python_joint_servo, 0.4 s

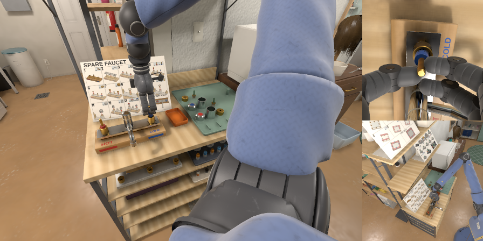R joints -12 133 6 126 -55 28 -5, 553 -484 122, 0 1 -100, -84 55 0, 0, tips 0 -13 159, 15 11 160, -15 7 159. Torso joints 551. Base. Head -56 37. Camera 102 -79 520, 44 -66 -61, -83 -56 0
arm.servo_j([-0.204, 2.325, 0.104, 2.207, -0.966, 0.480, -0.080])
arm.gripper.move(0.000)
arm.move_thumb(0.000, -0.013, 0.159)
arm.move_index(0.015, 0.011, 0.160)
arm.move_middle(-0.015, 0.007, 0.159)
torso.move(0.551)
base.move(0.000, 0.000, 0.000)
head.move(-0.979, 0.650)

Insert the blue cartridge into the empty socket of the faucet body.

arm.servo_j([-0.217, 2.320, 0.103, 2.214, -0.959, 0.456, -0.073])
arm.move_thumb(0.000, -0.011, 0.157)
arm.move_index(0.015, 0.007, 0.159)
